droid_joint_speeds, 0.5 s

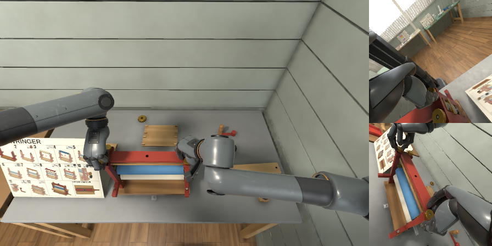R joints 32 50 -71 130 16 -65 54, 421 -7 286, 0 -1 -100, 81 58 0, 36, tips 17 21 124, 26 73 125, 6 73 125, -13 40 67. L joints 50 68 -66 105 103 -101 -133, 425 296 285, 0 1 -100, 100 1 0, 12, tips 21 -33 123, 25 -59 124, 6 -63 124, -14 -43 56. Torso joints 862. Base. Head 0 50. Camera 127 4 851, 64 0 -77, 0 -100 0

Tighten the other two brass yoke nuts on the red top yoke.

[-0.01, 0.00, 0.00, 0.00, -0.01, 0.00, 0.00, 0.80, 0.001, 0.016, 0.000, -0.003, -0.022, -0.002, 0.000, -0.023, -0.002, 0.000, 0.000, 0.000, 0.00, 0.00, 0.00, 0.00, 0.00, 0.00, 0.00, 1.00, 0.000, 0.000, 0.000, 0.000, 0.000, 0.000, 0.000, 0.000, 0.000, 0.000, 0.000, 0.000, 0.000, 0.000, 0.000, 0.000, 0.00, 0.00]
